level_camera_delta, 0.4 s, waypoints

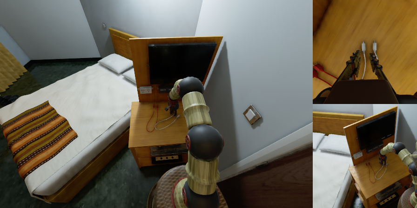R 171 935 693, 13 98 12, 64 1 -77, 30. Base. Camera 1741, 0 75 66, 100 0 0

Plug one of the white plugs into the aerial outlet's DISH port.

R512524515500499499500
